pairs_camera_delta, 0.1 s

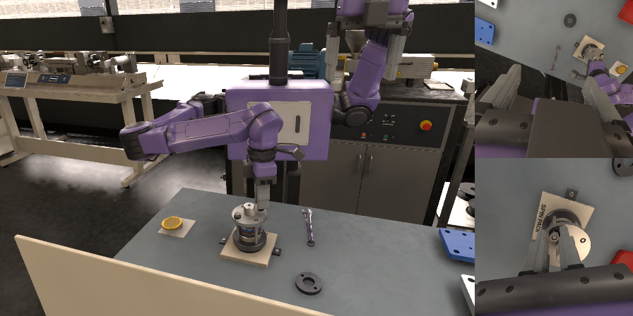R 62 110 776, 3 91 42, 15 41 -90, 19. L 220 -153 546, 2 91 41, -100 -1 7, 94. Base. Camera 557, -2 -91 -41

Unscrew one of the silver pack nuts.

R: position x=+0 y=-12 z=-6 rotation rx=+0.7 ry=+24.2 rz=+11.0 | L: position x=+0 y=+0 z=+0 | base forward=+0 left=+0 turn_left=+0.0
